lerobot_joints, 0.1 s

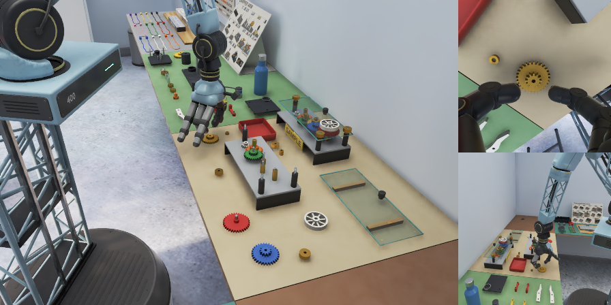R joints -60 46 -23 129 59 17 95, 421 290 44, -2 -5 -100, -34 -94 5, 36, tips 0 -31 158, 30 125 157, 0 28 160, -30 122 160. Torso joints 559. Base. Camera 669 -787 666, -14 83 -54, 99 17 0
{"j1.pos": -59.7, "j2.pos": 46.2, "j3.pos": -22.6, "j4.pos": 129.4, "j5.pos": 58.8, "j6.pos": 17.4, "j7.pos": 95.5, "grip.pos": 23, "thumb_x.pos": 0.0, "thumb_y.pos": -30.7, "thumb_z.pos": 157.6, "index_x.pos": 30.3, "index_y.pos": 124.6, "index_z.pos": 156.7, "middle_x.pos": 0.0, "middle_y.pos": 28.4, "middle_z.pos": 160.2, "ring_x.pos": -30.3, "ring_y.pos": 121.6, "ring_z.pos": 159.8, "t1.pos": 558.6, "forward.pos": 0.0, "left.pos": 0.0, "turn_left.pos": 0.0}

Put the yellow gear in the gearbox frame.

{"j1.pos": -57.2, "j2.pos": 47.8, "j3.pos": -19.5, "j4.pos": 129.0, "j5.pos": 60.8, "j6.pos": 15.0, "j7.pos": 93.3, "grip.pos": 23, "thumb_x.pos": 0.0, "thumb_y.pos": -29.9, "thumb_z.pos": 157.7, "index_x.pos": 30.3, "index_y.pos": 123.9, "index_z.pos": 157.6, "middle_x.pos": 0.0, "middle_y.pos": 28.3, "middle_z.pos": 160.2, "ring_x.pos": -30.3, "ring_y.pos": 125.8, "ring_z.pos": 155.8, "t1.pos": 558.6, "forward.pos": 0.0, "left.pos": 0.0, "turn_left.pos": 0.0}
